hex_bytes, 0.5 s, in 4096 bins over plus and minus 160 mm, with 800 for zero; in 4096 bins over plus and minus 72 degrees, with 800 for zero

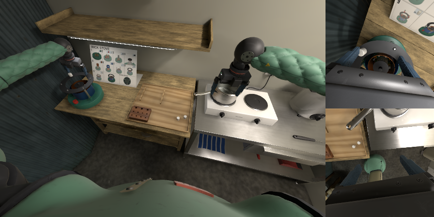R 306 432 424, 0 100 0, 100 0 -9, 110. L -630 555 755, -19 97 14, 98 19 1, 110. Base. Camera 1556, 0 80 60, 100 0 0

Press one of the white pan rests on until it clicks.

7EE81E7FD8008008000007CF84B8FD7F27FF7FF005800800800
